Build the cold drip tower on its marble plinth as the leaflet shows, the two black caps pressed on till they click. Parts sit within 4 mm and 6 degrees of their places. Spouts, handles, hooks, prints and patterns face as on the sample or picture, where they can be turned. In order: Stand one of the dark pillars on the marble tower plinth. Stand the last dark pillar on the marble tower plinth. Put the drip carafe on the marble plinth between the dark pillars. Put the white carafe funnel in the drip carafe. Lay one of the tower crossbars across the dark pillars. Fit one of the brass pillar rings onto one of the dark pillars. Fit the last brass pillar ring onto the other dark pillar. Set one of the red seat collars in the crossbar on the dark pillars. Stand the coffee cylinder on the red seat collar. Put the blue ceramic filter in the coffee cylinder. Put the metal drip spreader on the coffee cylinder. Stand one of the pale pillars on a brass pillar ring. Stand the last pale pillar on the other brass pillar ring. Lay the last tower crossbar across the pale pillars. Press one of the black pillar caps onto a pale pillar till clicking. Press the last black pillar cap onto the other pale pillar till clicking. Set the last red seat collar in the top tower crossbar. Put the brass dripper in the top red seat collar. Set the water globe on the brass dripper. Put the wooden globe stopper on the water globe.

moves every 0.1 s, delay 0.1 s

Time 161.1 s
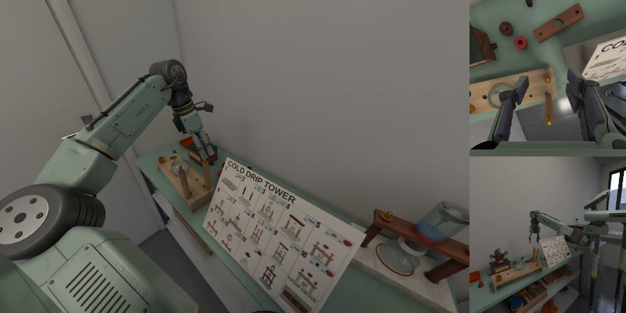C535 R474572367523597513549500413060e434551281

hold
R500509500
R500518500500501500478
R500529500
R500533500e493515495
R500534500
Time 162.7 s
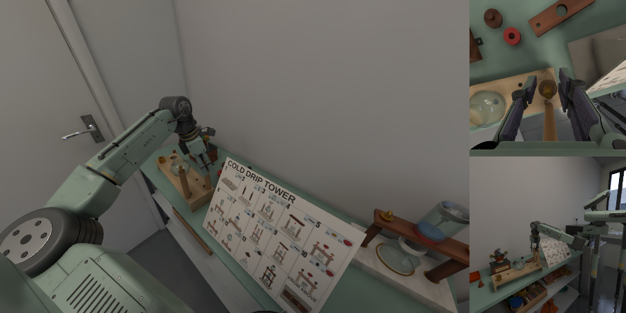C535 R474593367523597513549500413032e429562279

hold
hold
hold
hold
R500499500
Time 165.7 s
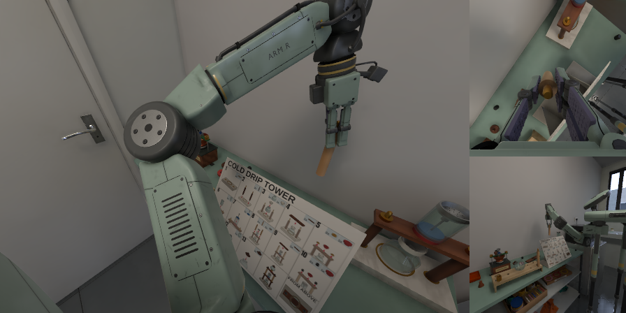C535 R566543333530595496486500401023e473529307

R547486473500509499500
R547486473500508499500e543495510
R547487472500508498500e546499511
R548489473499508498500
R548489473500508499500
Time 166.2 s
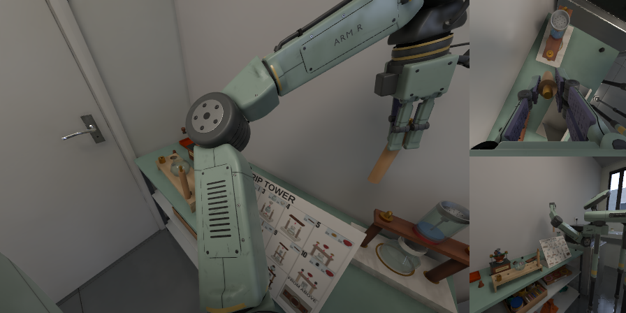C535 R591536319530595491470500404023e495528313

R548491473500508499500e549494498
R548493472500508499500e551499498
R547497473500507500500e551502496
R548500472501506500500e551502493
R547506471501505500500
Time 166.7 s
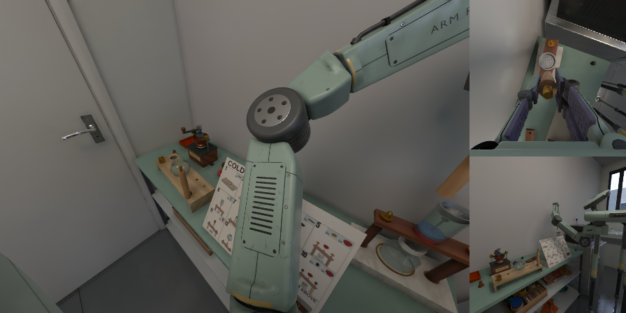C535 R616532304528595486457499410023e522526312

R545512472501505501500
R541522475501504502500
R537531477502504502500
R527538484502503501500
R516540490501502501500e508514506
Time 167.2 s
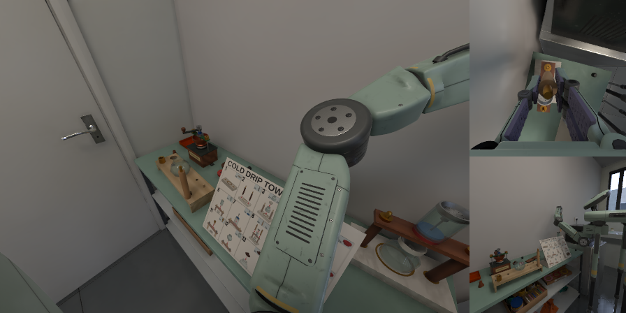C535 R638543290524596486450500413023e544529307

R508534495500501501500e501511507
R503524499
R501511500
hold
hold
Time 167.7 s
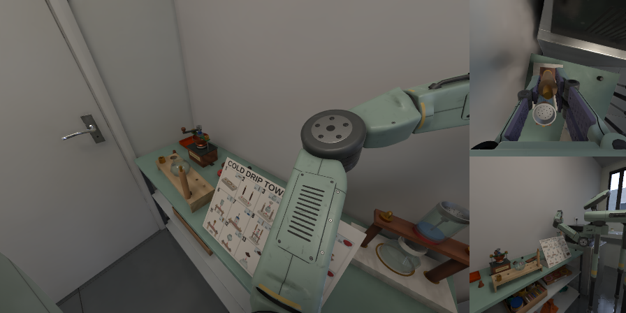C535 R641556288523596487449500414023e546534310

hold
R499503500
R499506500
R499508500
R500509501
R501513501
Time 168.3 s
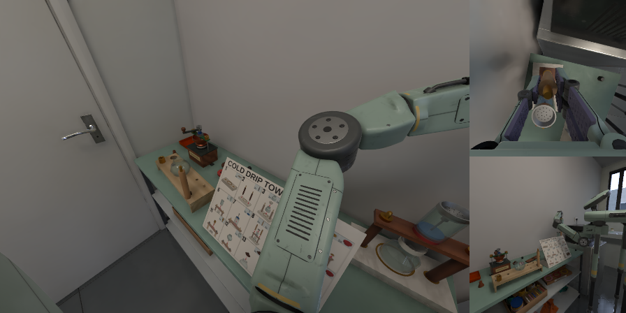C535 R641558288523596487449500414023e546535311

R501515501
R501516501
R502519501500500501500
R503519501
R503517501
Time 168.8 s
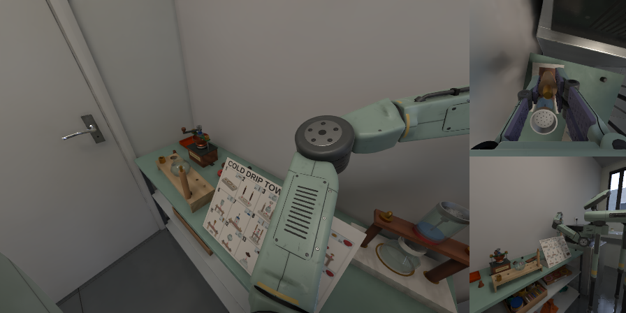C535 R641563289523596487449500414023e545538313

R502514501
hold
hold
R501507501
R500501501500500500517
R499500500e497496499
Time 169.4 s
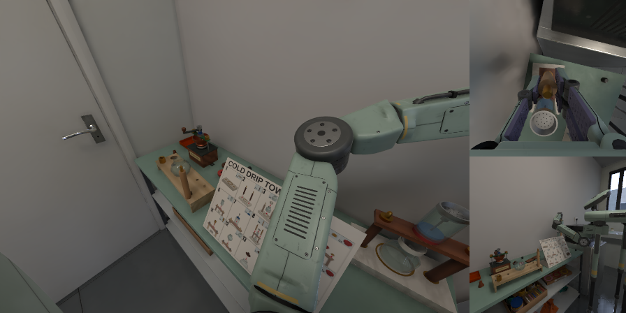C535 R642564289523596487449501414023e546539313

hold
hold
hold
hold
R500498500
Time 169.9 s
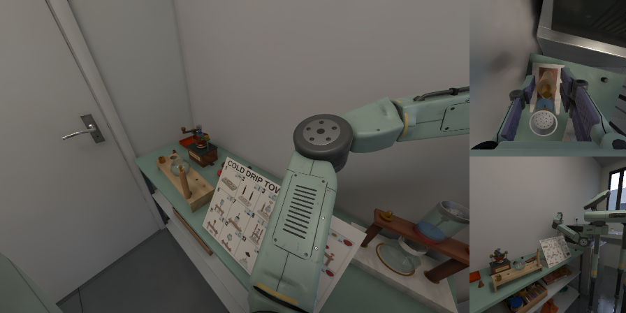C535 R641563288523596487449501414040e544537313

R500491500
R500482500
R500472500
R500467499
R500467500500500501500
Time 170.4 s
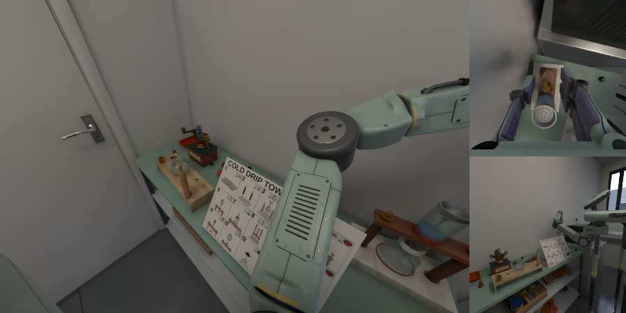C535 R641556289524596487449501414040e546535311

R500473500
R498484501
R494496503e492495501
R483504508500499499500
R471506512499498499500
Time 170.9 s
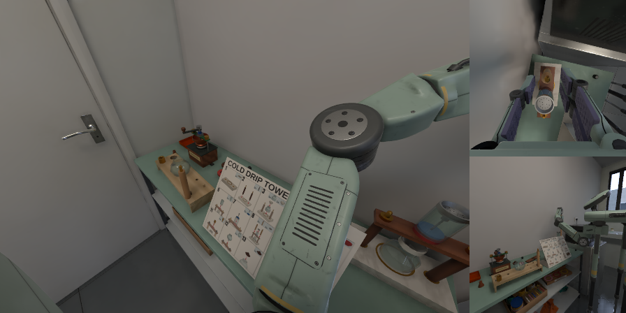C535 R640545289523596487449500414040e548530306

R460507517499498498500
R452507520499497498500
R449507520499497499500e446508519
R448506520498497499500e445509515
R447506520498496499500
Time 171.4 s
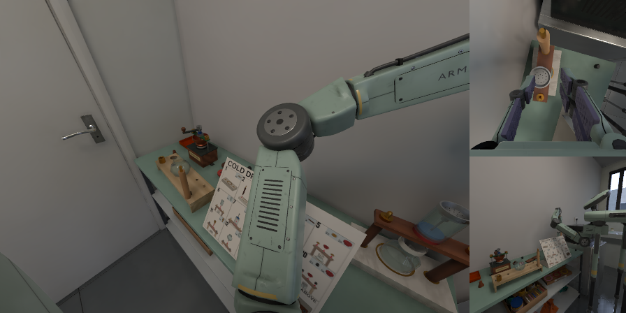C535 R619549297527595487453501412040e525533317

R447506520499496499500
R447506520499495499500
R447506519499495499520
R447506518499495499500e448514497
R447507518499495500500e442506487
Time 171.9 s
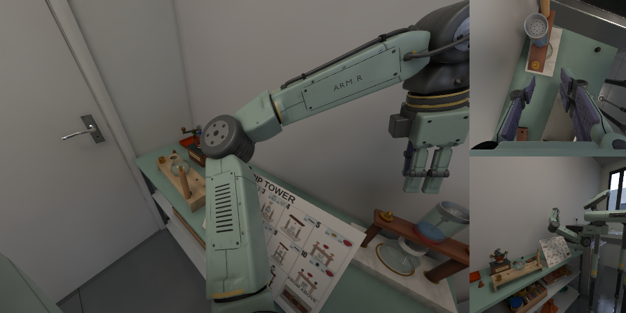C535 R594551307531594487460501409040e496542322

R447507518499495499500e444507484
R446506518498494499500e444507479
R447506518498494499500e448507476
R447507518499495499500e449504470
R447507518500495499500e453505468
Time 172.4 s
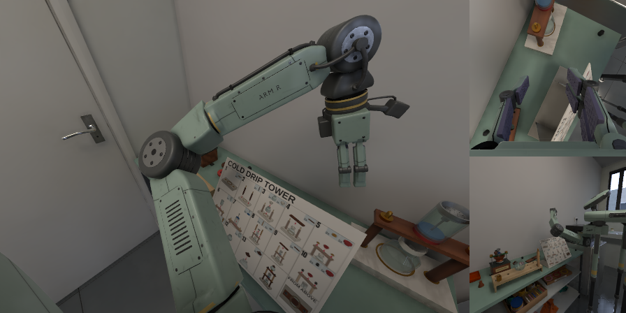C535 R564555317535593489470500405060e466546313

R448507518500494499500e459509470
R448506518499494499500e462507467
R448506517499495499500e466508468
R447507518499495499500e470512470
R448507518500495498500e474507468
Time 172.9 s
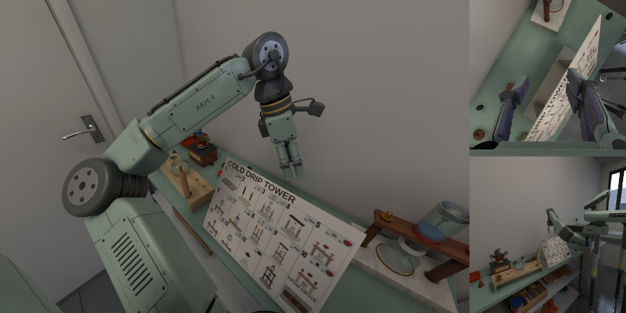C535 R536559326539592492480500402060e444550296

R448507519500494498500e477507469
R447506518500494499500e481511475
R447507519499495499500e484507475
R447508519500495499500e486501473
R448507518500494499500e489502478
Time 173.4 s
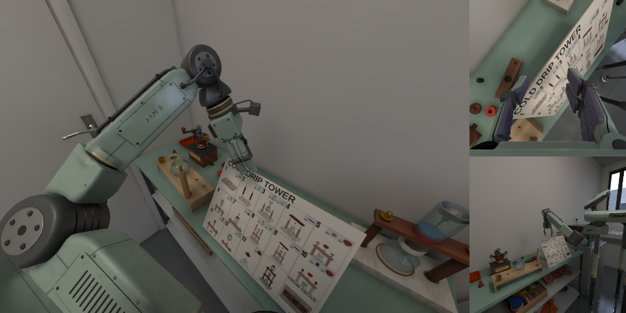C535 R511562335543590495488500401060e432556281

R448507518500494499500e491506484
R448507519500495498500e493500482
R447507519500495498500e495497485
R447507518500494499500e497499490
R448508518500494499500e499494491
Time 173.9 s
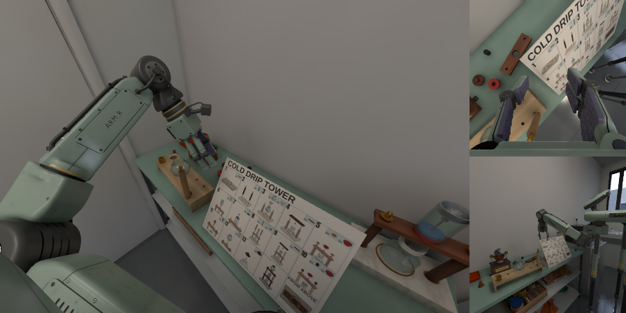C535 R480566345547588499499500400060e428556271

R452509517501495499500e500494495
R457508515501495499500e500499500
R467507512500496500500
R479505509500497500500
R491503504
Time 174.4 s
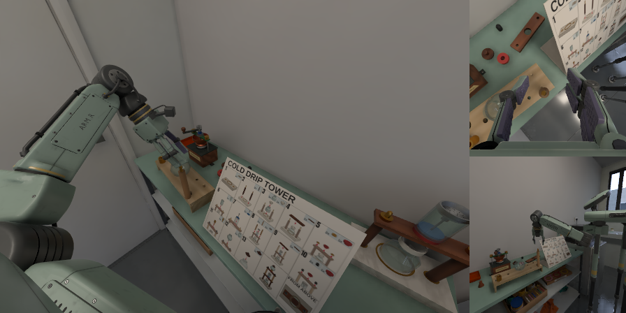C535 R457570353550587504508500400060e427556270

R497501501
hold
hold
hold
hold
R500509500
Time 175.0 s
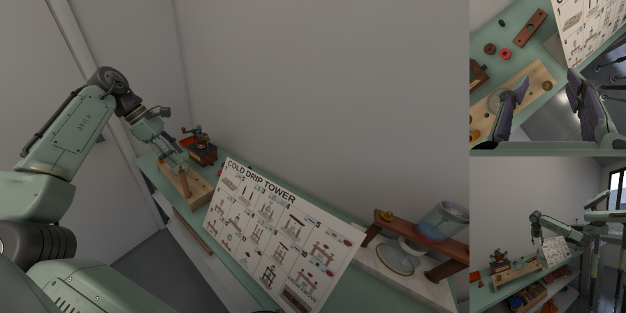C535 R454571354549587505509500400060e427556270

R500519500500500500478
R500529500
R501533501e494517493
R501535500e494518492
R500531500e495517493
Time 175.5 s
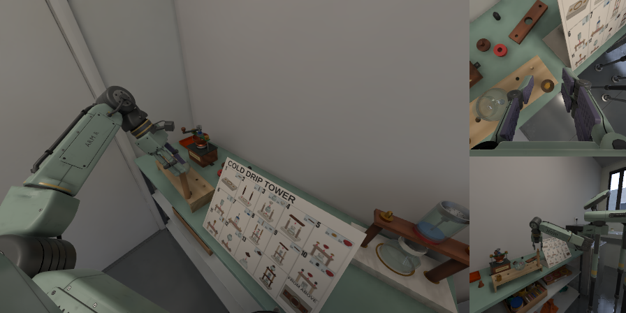C535 R454583355549587505509500400041e425562268

R500523500e497512497
R500516500
R500508500
hold
hold
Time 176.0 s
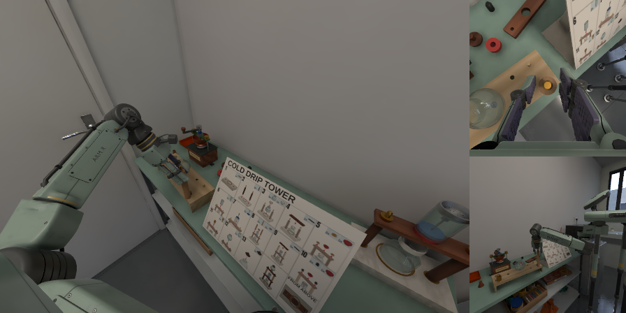C535 R454592355549587505509500400038e424568266

R500500500500500500472
hold
hold
hold
hold
hold
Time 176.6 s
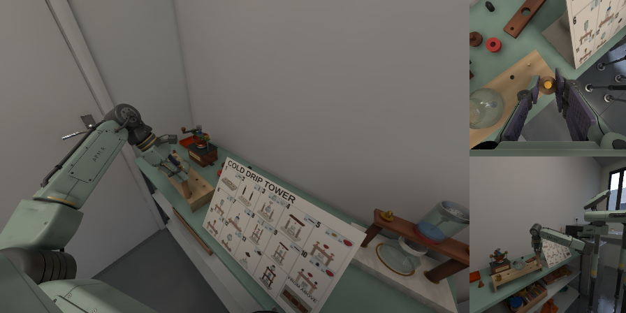C535 R454592355549587505509500400023e424568266

R500499500
R500492500
R500483500
R501475500
R502471500
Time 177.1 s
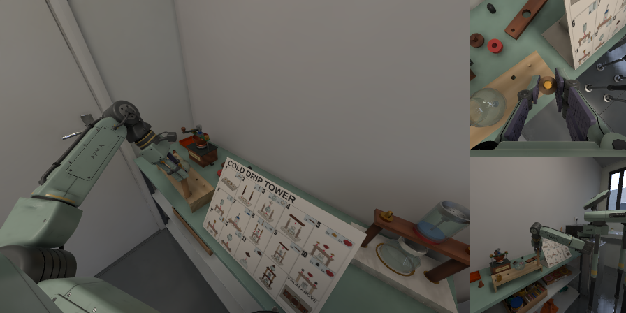C535 R454589355550587505509500400023e424567267

R509464497e505479504
R519458494500501499500e506475502
R529457491500502499500e507475502
R536461490500502499500
R540463488500502498500
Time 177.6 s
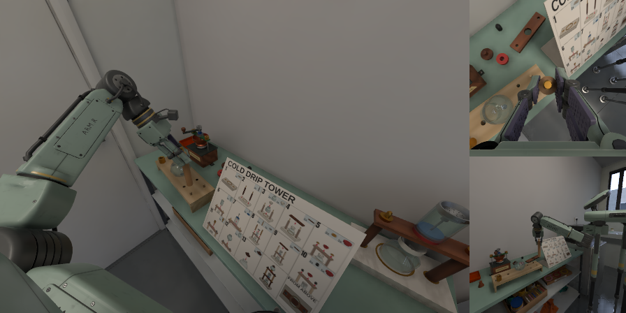C535 R461570352550587504508500400023e427556269

R542466487500502498500
R544468487500503499500e508480502
R546469487500503499500
R547471486500503499500
R546473486500503499500
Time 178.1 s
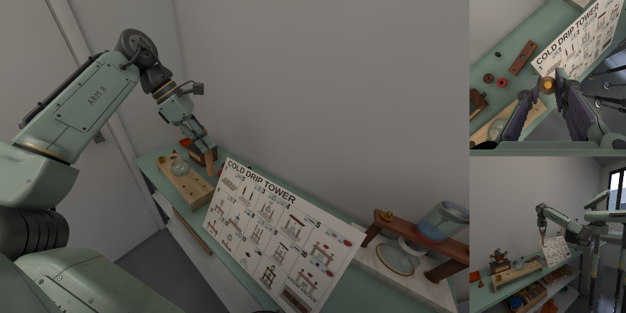C535 R484552346551586502504500400023e431546270

R548475486500504499500e511492516
R549477486500504499500e512495521
R550480486500504499500e513499527
R551482485500504500500e516501531
R552488485500504500500e518501532
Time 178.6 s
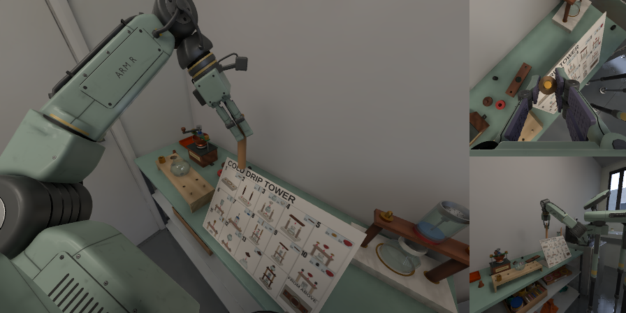C535 R509539338552586499497500400023e437541279

R553492486499504500500e519495525
R553497486500505500500e521496525
R552502485500505500500e522500527
R553506486500505500500e522499525
R553509487500504500500e523494521
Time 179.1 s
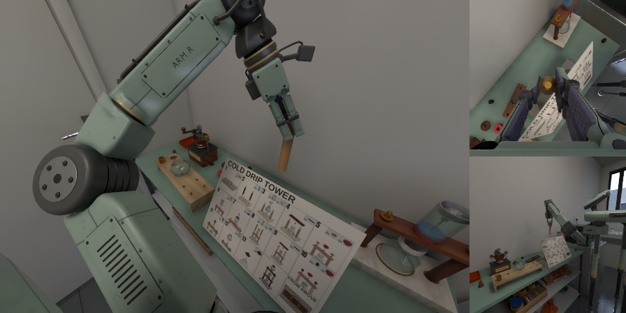C535 R537536330550586495489500401023e448540294

R552512487500504500500e523493517
R553514486500505500500e526495519
R552514487500505500500e531503527
R552514487500504500500e534504527
R553514487500504499500e534499521
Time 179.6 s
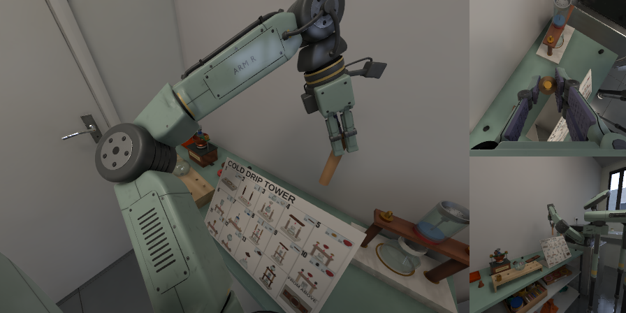C535 R565542323549587490481500402023e462537305

R553514487501505499500
R552513487501505500500
R552513487500505500500e544505521
R548513488500504499500e543508520
R543514490500504499500e537505513
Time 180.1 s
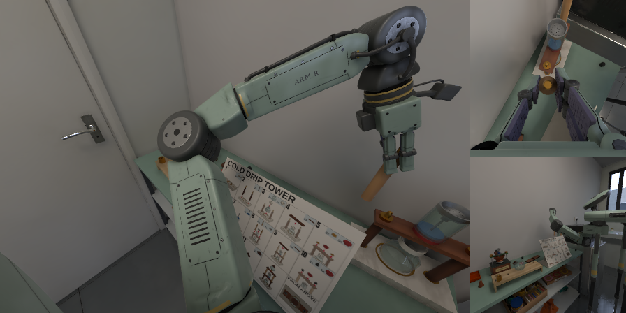C535 R590549317547587487473500404023e483537316

R532512493
R521509496500502500500
R510505499
hold
hold
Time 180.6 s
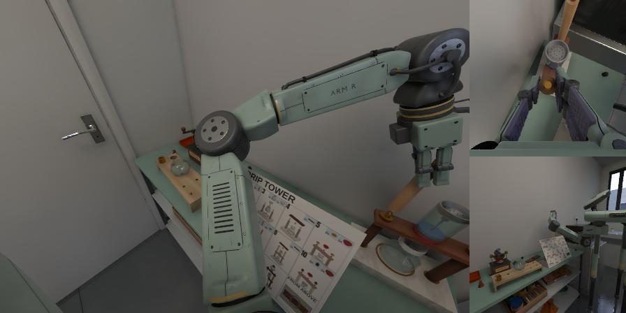C535 R608555312547587483467500405023e496538320

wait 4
R499500500
hold
hold
hold
R500502501
R500505501
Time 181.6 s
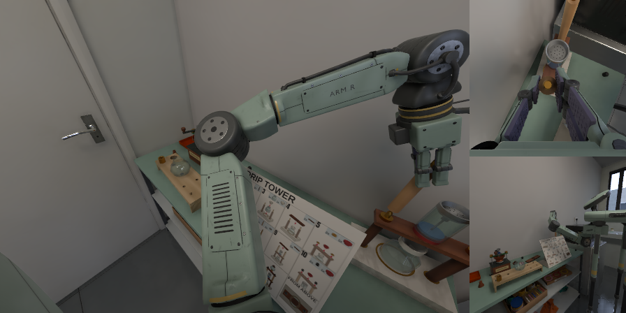C535 R608555312547587484468500405023e496538320

R500509501
R500510500
R501512500
R502514501
R501515501
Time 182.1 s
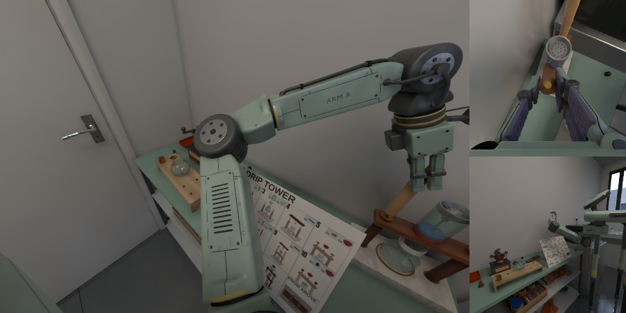C535 R608559313547587484468500405023e495540321

R501517501
R502516502
R502514502
R502513502
hold
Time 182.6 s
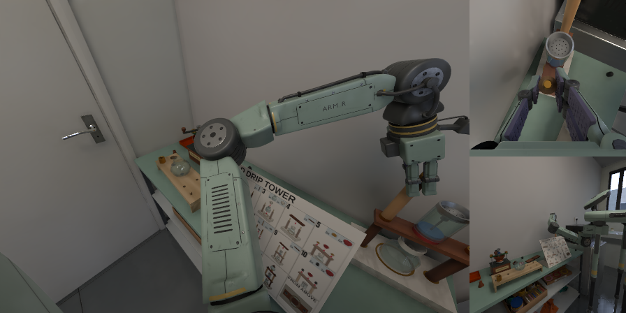C535 R608563313548586483468500405023e495543322

hold
R500506500501500501500
R499501499501500500517
R499500500e497496498
R500500500500500500500
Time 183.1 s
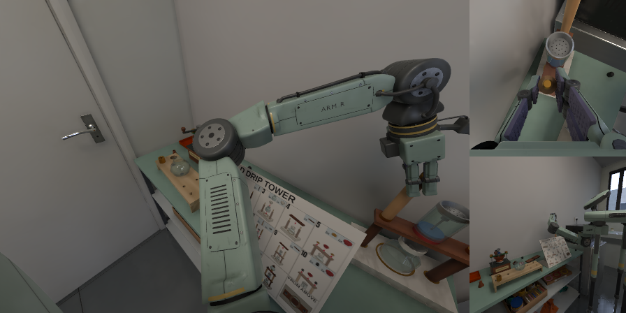C535 R608563313548586484468500405026e494543322

hold
hold
hold
R499498500
R500492500
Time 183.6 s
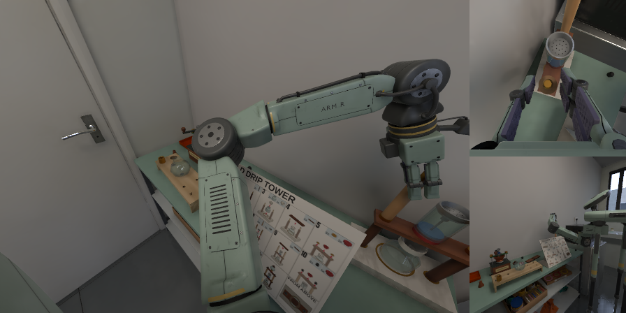C535 R608563313548586484468500405040e494542322

R500484500
R500475500
R500469500
R500468500
R500471499
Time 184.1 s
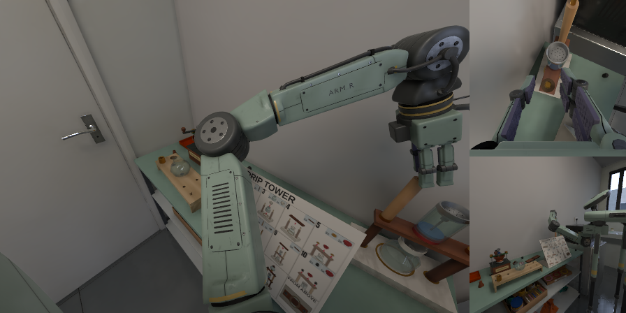C535 R608551313548586484468500405040e496539320

R500480500e510498500
R500490500e508504503
R495500503e499507504
R487507505501500501500
R477516509501499502500
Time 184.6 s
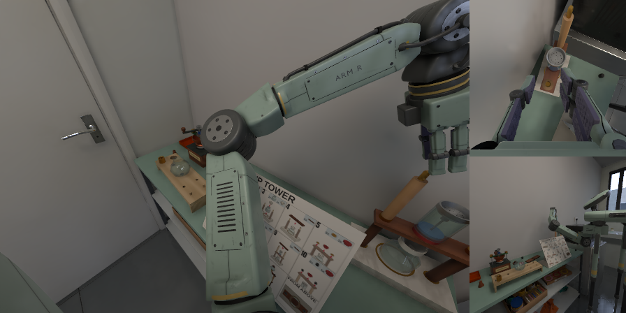C535 R606545313548586484468500405040e499537320

R470522512
R467528515500499502500
R465534517501499503500e466519499
R467537517501499503500e464514494
R469537516500499503500e467516494
